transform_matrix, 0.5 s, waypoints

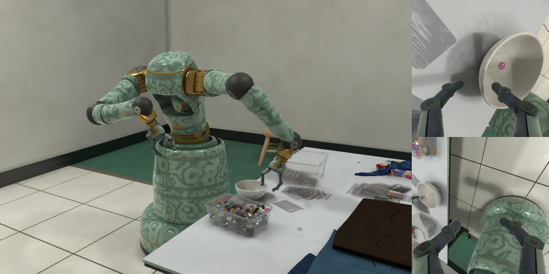R 355 149 159, -22 36 -91, 30 -86 -42, 43, tips 0 -27 96, 0 27 97. L 203 457 45, 18 -38 -91, 36 -83 42, 31, tips 0 18 97, 0 -24 97. Camera 1370 959 526, -82 -52 -24, -54 84 -1
right matrix: 0.928 0.296 -0.225 0.355 0.362 -0.860 0.361 0.149 -0.086 -0.416 -0.905 0.159; gripper: 0.043; thumb: 0.000 -0.027 0.096; index: 0.000 0.027 0.097
left matrix: 0.914 0.364 0.179 0.203 0.405 -0.833 -0.377 0.457 0.012 0.417 -0.909 0.045; gripper: 0.031; thumb: 0.000 0.018 0.097; index: 0.000 -0.024 0.097

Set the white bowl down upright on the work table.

right matrix: 0.931 0.293 -0.219 0.355 0.357 -0.859 0.366 0.149 -0.080 -0.419 -0.904 0.159; gripper: 0.044; thumb: 0.000 -0.028 0.096
left matrix: 0.914 0.365 0.177 0.189 0.406 -0.834 -0.373 0.487 0.011 0.413 -0.911 0.127; gripper: 0.042; thumb: 0.000 0.027 0.097; index: 0.000 -0.028 0.097
